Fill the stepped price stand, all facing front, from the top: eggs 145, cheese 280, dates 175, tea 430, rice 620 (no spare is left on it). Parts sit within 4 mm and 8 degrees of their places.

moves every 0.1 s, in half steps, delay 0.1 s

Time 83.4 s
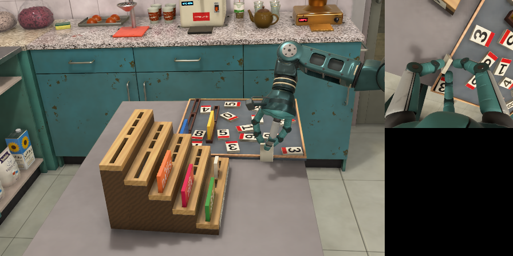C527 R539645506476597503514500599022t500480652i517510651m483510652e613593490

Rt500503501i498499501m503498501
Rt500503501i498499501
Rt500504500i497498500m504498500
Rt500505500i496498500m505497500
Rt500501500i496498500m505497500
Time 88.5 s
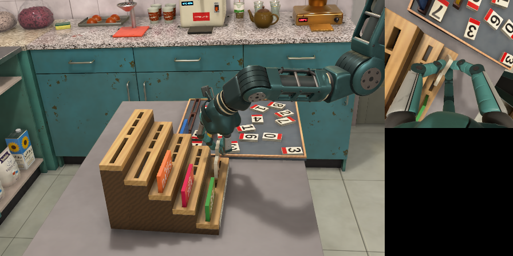C527 R506637490498592538599508485008t500485653i509505651m491505651e587589483

Ri499493498m503493497
Ri499493498m503493497
Ri499493498m503493497
R500504500502498500500i499493498m503493497
R500508500502496500500i499493498m503493497
R500508498i499493498m503493497
R500506498i499493498m503493497
R498506498i499493498m503493497
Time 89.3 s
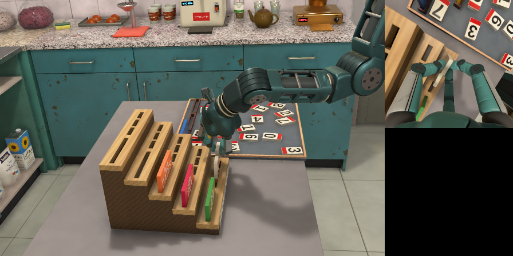C527 R506638490498592539599508487008t500485653i509505651m491505651e588589483

R498506496i499493498m503493497
R498504494i499493498m503493497
R500506496i499493498m503493497
R500506502494498500500i499493498m503493497
R500508506488500502500i499494498m503493497
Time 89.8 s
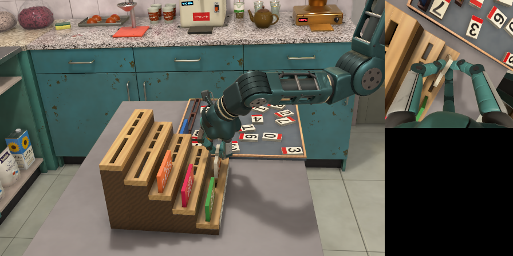C527 R505639489498592539599508487008t500485653i509505651m491505651e587589483

R500508508486500504500i499494498m503493497
R502506508488500504500i499494498m503492497
R500506508488500502500i499494498m503493497
R500508508490500502500i499494498m503492497
Ri499494498m503492497
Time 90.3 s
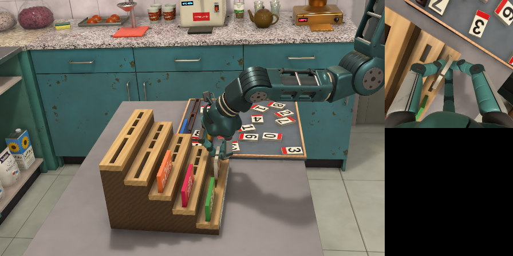C527 R506642490496596528599509486008t500485653i509505651m491505651e590590485

Ri499494498m503492497
Ri499494498m503492497
Ri499494498m503492497
Ri499494498m503492497
Ri499494498m503492497
Rt500509496i499496499m502495498
Rt500502499i500499500m501499500
Rt500499500i501500500m499500500
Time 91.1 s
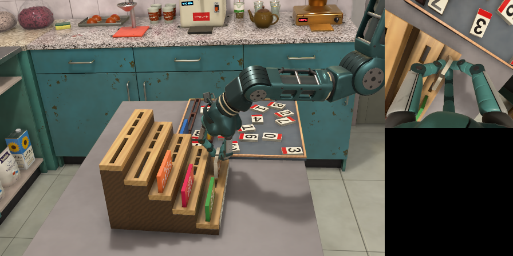C527 R506642491495596526599509486008t500484653i509505651m491505651e591590486

R500502500t500499500i501501500m498501500
R500502500t500499500i502501500m498501500
Rt500498499i503502500m497502500
Rt500497499i503502500m496502500
hold
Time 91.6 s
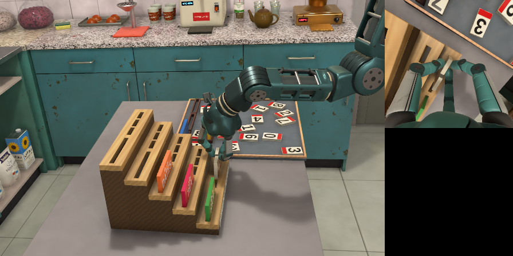C527 R505642491495596526599509486013t500481653i511506651m489506651e591590486

Rt500499500i502501501m496502501
hold
R500496500
R500484500
R500472502t500501500i501501500
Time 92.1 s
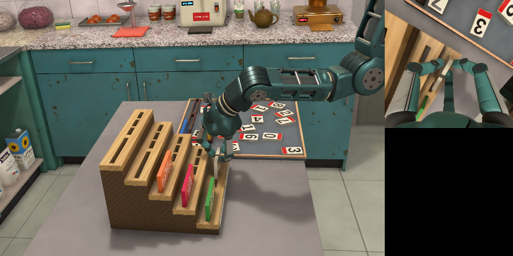C527 R506642491495596526599509486020t500479653i514508651m485509652e591590486

R502464506500504500500i502501501
R508464520502512504500t500497500i505503501m496502500
R521474550504530508500t500491500i510506501m491505500
R537486580506546512500t500489500i511506500m489506500
R547500601506558514500
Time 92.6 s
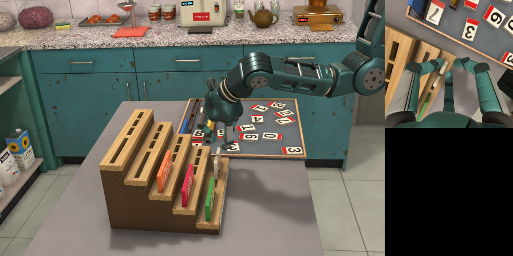C527 R508634496495596528596512475028t500476653i519511652m481511652e592591487

R551510611508564516500
R553514613510564518500
R553516611510562520500
R553516611510564520500
R553518611512564520500
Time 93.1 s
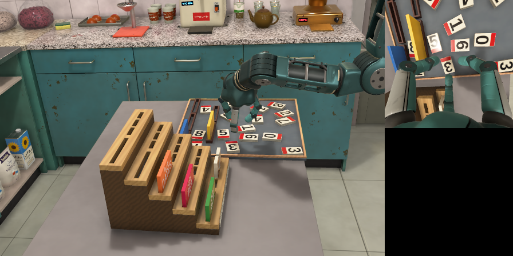C527 R522636526498593536564529428046t500469653i527515652m473516652e600592491

R555518613512562522500
R555520609512560522500
R551528601512556520500
R543536583510546518500
R527538548504526510500
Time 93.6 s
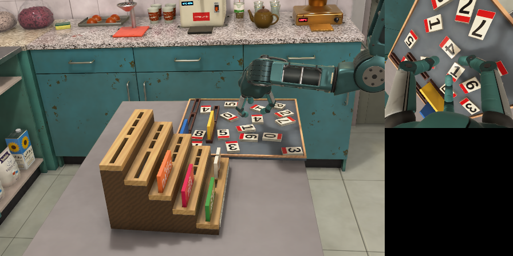C527 R537641556502590544508544411046t500469653i527515652m473516652e599592495

R510532518500510504500
R502516504
hold
hold
R500510498
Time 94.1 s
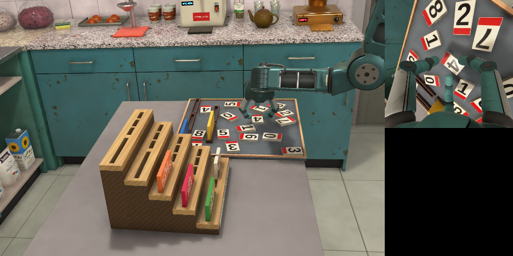C527 R540648563503589545494545411046t500469653i527515652m473516652e598592497

R498520500
R498520500
R500516500
R500510500
R500506500t500503500i498499500m502499500
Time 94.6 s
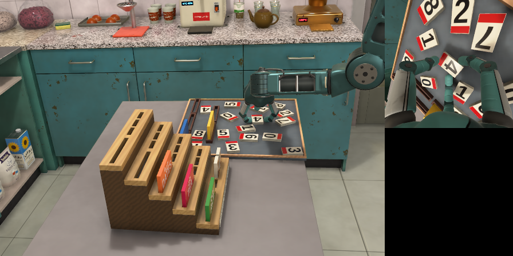C527 R540652562503589545495545411046t500469653i527515652m473516652e597591497

R500506500t500506500i496498501m503498501
hold
Rt500501499i499500500m500500501
Rt500502498i496498498m504498498
hold
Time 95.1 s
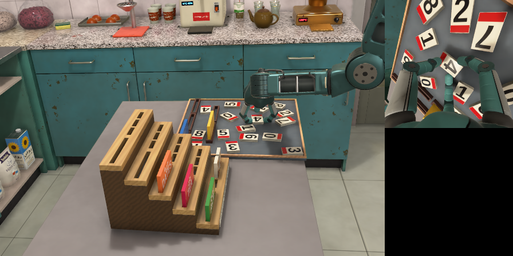C527 R540652562503589545494546411039t500474652i525514653m475514653e596591497

hold
R502498500t500501500
R502490500
R500482502
R500480500
